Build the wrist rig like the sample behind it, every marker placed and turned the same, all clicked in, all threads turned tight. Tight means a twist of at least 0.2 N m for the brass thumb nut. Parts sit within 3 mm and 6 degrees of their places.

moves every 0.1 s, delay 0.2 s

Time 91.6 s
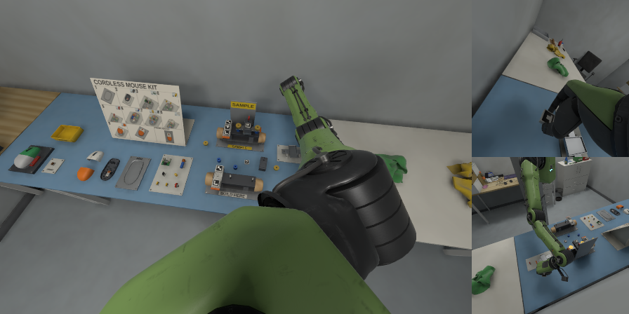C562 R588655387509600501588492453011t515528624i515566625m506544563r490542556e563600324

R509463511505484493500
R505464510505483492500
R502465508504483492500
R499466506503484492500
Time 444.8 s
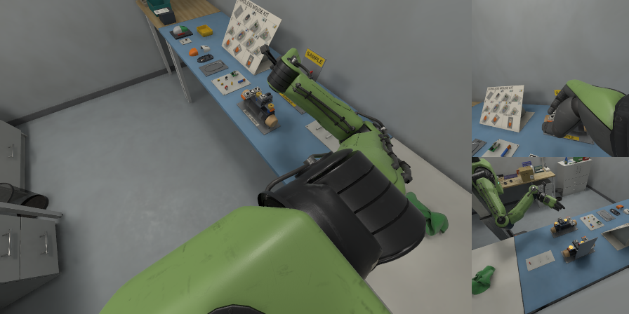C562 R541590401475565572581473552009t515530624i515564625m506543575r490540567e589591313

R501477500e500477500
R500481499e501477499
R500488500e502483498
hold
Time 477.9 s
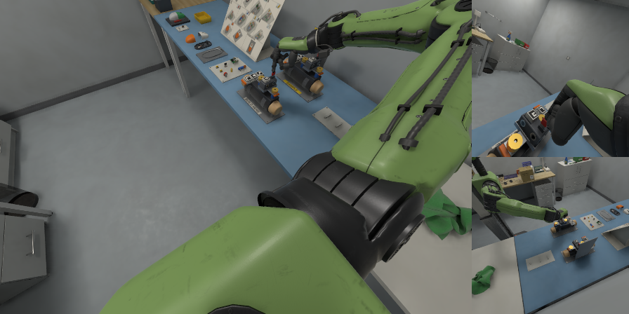C562 R540595401467594509420467551000t521544580i517548624m506544575r490540566e593531322

Ri500502501
Ri499504501
Ri499502501
Ri500497499
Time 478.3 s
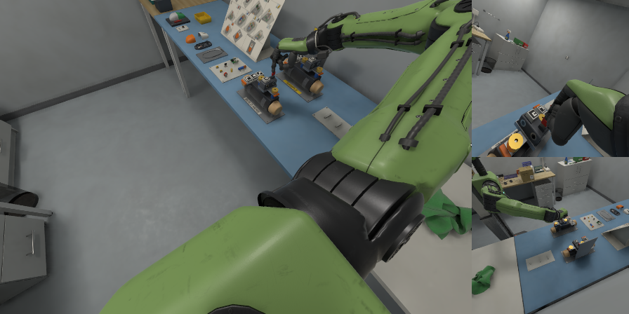C561 R540595402467594510421467551000t521544580i517549625m506544575r490540566e593532322

hold
R500503500
Ri500497499
hold
hold
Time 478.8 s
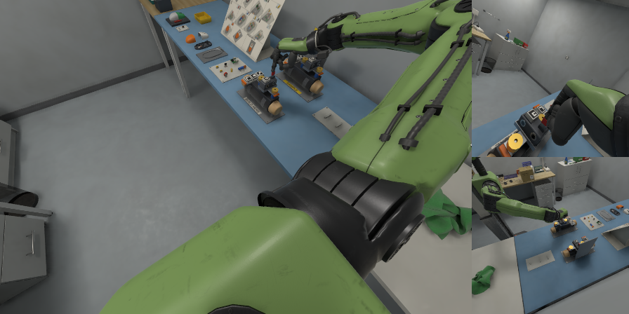C561 R540595402467594510421467551000t521544580i517549625m506544575r490540566e593532322

R501504500i501497499
R502505500
R502505500500501500500
R502506501
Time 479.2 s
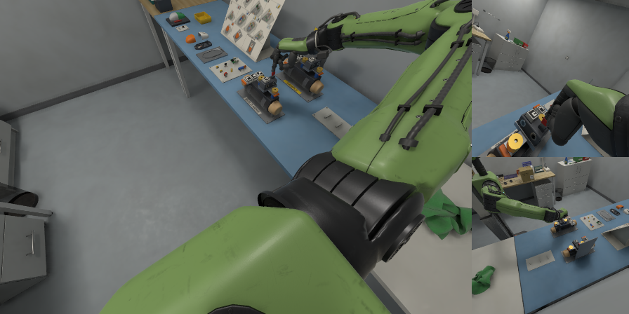C561 R540595402467594510421467551000t521544580i518548625m506544575r490540566e593532322

hold
hold
Ri500497499
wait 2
R502507501i500498499
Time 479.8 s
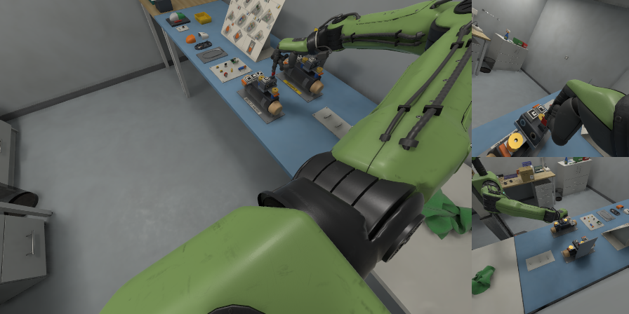C561 R540595402467594511421466552000t521544580i518548625m506544575r490540566e593532322

R503507502500502500500
R503508502
hold
R502508501i499500500
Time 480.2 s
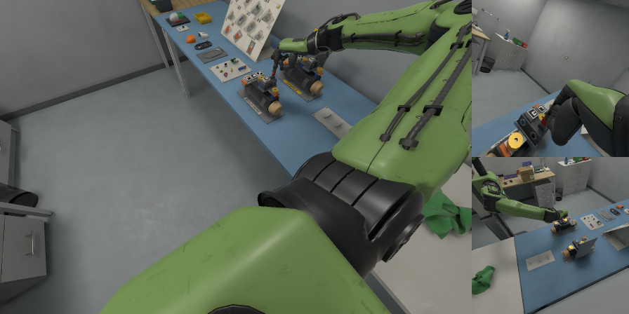C561 R541595402467594511422466553000t521544580i518545624m506544575r490540566e594533323

Ri500499500
Ri499500500
Ri499501500
Ri499502501
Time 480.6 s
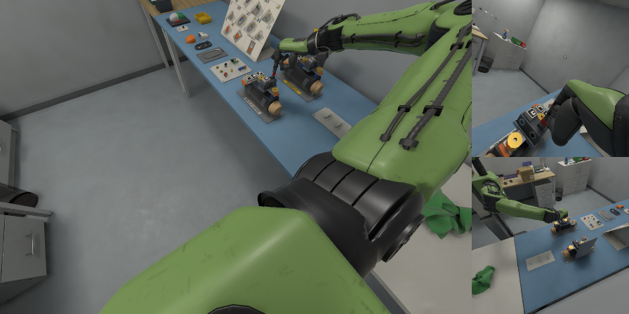C561 R541595403467594511422466553000t521544580i518545624m506544575r490540566e594533323

hold
hold
R500509501499501499500i499503501
R499510501499502499500i499502501
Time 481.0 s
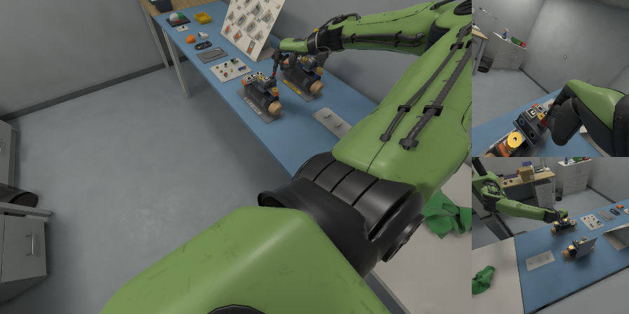C561 R541595403467594512422466553000t521544580i518546624m506544575r490540566e593533323

R499510500
R499510499499501500500i499502500
R500510499i499500500
hold
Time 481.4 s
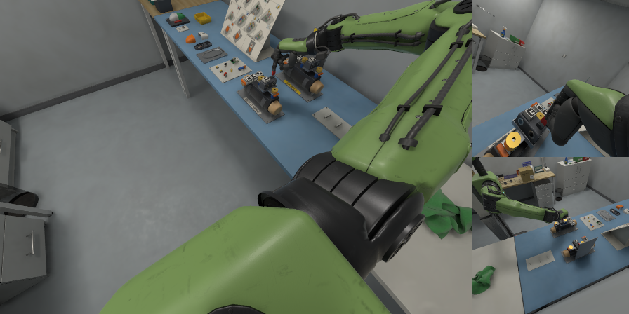C561 R541596403468594512423467554000t521544580i517549625m506544575r490540566e593532323

Ri500497499
Ri500499499
Ri500498499
Ri499502500
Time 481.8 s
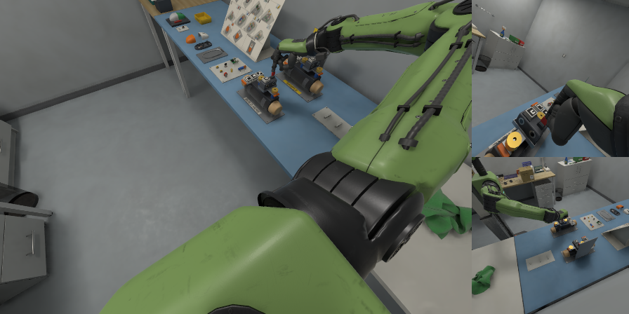C561 R541596403468594512423467555000t521544580i517550625m506544575r490540566e593532323

Ri500498500
Ri500497499
hold
R500507499500499500500i499499499
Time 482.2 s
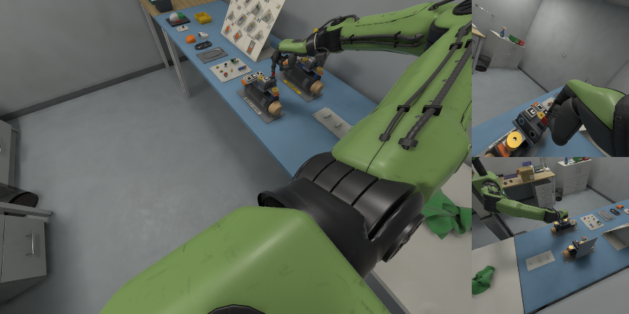C561 R541596403468594512423467555000t521544580i517550625m506544575r490540566e593533323

R501507498i499501500
R501506498499499500500i500496499
R501505499499499500500i500494498
Ri501493497
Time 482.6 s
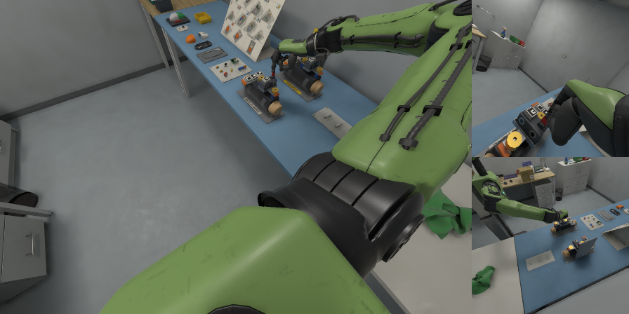C561 R541597403467594512423466554000t521544580i517551625m506544575r490540566e593533322

Ri501493497
Ri500497499
hold
Ri501491497
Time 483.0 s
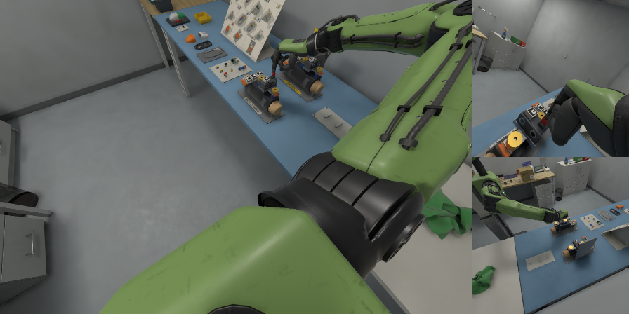C561 R541596402467594511422466553000t521544580i517548624m506544575r490540566e594533322

Ri501493497
Ri502491496
Ri502491496
hold
